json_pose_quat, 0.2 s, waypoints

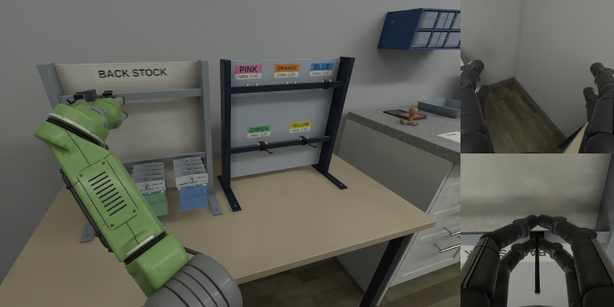R 709 259 353, 98 20 -9, -20 98 0, 0, tips 18 -5 146, 18 7 146, -18 8 147, -18 -9 147. L 325 587 371, 52 83 -20, 85 -48 21, 126, tips 18 74 147, 18 -74 147, -18 -74 147, -18 74 147. Base. Head -5 27. Camera 124 -5 506, 89 -8 -46, -9 -100 0
{"right": {"position": [0.709, 0.259, 0.353], "rotation": [0.672, -0.073, 0.733, 0.069], "gripper": 0.000, "thumb": [0.018, -0.005, 0.146], "index": [0.018, 0.007, 0.146], "middle": [-0.018, 0.008, 0.147], "ring": [-0.018, -0.009, 0.147]}, "left": {"position": [0.325, 0.587, 0.371], "rotation": [0.246, -0.634, -0.446, -0.581], "gripper": 0.126, "thumb": [0.018, 0.074, 0.147], "index": [0.018, -0.074, 0.147], "middle": [-0.018, -0.074, 0.147], "ring": [-0.018, 0.074, 0.147]}, "base": [0.000, 0.000, 0.000], "head": [-0.087, 0.472]}

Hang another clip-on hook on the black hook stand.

{"right": {"position": [0.709, 0.257, 0.354], "thumb": [0.018, -0.003, 0.145], "index": [0.018, 0.004, 0.144], "middle": [-0.018, 0.001, 0.144], "ring": [-0.018, -0.002, 0.144]}, "head": [-0.088, 0.474]}
